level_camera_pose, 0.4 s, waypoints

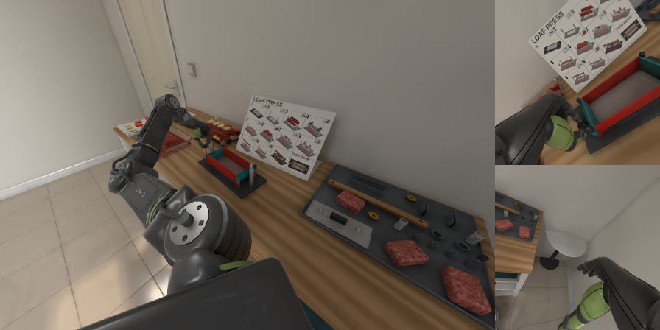R 340 132 -272, 0 100 0, 94 0 33, 96, tips 15 -12 123, 21 106 124, 4 106 125, -13 107 122, -28 104 102. L -194 380 653, 1 100 -1, -72 1 -69, 2, tips 16 -34 124, 17 -57 125, 7 -45 63, -10 -43 56, -22 -42 51. Base. Head 71 37. Camera 498, 0 61 80, 100 0 0
R585533182500600500594500533096t500500500i500500500m500500500r500500500l500500500 L452595413501600499428501431002t500500500i500500500m500500500r500500500l500500500 B500500500 E500500

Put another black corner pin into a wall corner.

L452598413501600499428500431000t502483494i502517493m500500501
